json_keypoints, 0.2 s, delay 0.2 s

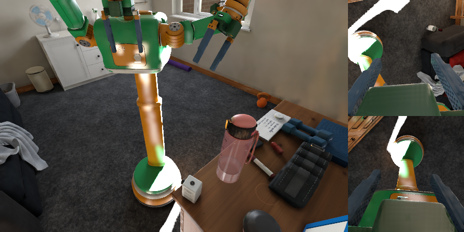R 225 37 408, 0 0 -100, 0 -100 0, 80. L 256 296 374, 25 -44 -86, 56 -66 50, 80. Camera 793 243 585, -78 -8 -63, -8 100 -2
{"right": {"points": [225.5, 36.6, 527.6, 225.4, 86.7, 407.6, 225.4, -13.3, 407.6]}, "left": {"points": [225.4, 348.8, 477.2, 283.7, 262.9, 399.1, 228.1, 329.0, 348.8]}}

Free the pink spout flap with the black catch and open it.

{"right": {"points": [226.3, 36.3, 527.5, 226.1, 86.3, 407.5, 226.2, -13.7, 407.5]}, "left": {"points": [289.5, 354.0, 422.3, 348.3, 271.2, 341.2, 275.8, 323.7, 296.7]}}
